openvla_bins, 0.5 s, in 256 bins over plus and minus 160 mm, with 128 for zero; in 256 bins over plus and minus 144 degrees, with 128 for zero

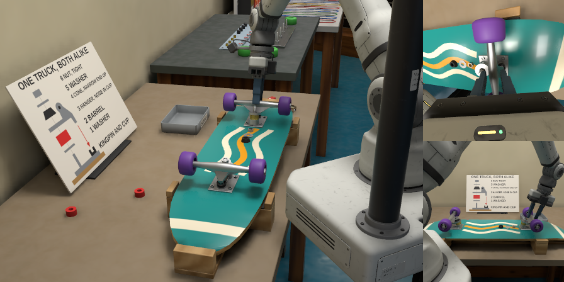R 133 -119 1498, -7 99 15, 26 -13 96, 28. Base. Camera 1489, -3 -90 -43

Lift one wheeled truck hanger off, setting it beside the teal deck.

128 129 128 128 128 128 1 128 128 128
